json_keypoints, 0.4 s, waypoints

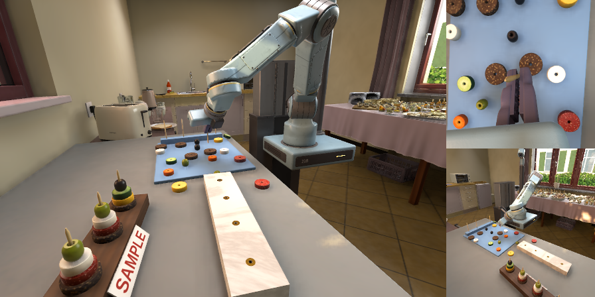R 218 -462 106, -65 -15 -74, -23 97 1, 3. Camera 903 -577 269, -92 22 -32, 24 97 -4
{"arm": {"points": [296.5, -444.6, 195.5, 220.9, -473.2, 106.1, 215.7, -451.2, 106.3]}}

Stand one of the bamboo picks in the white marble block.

{"arm": {"points": [456.3, -436.9, 191.6, 385.7, -475.2, 101.9, 378.3, -456.6, 102.1]}}
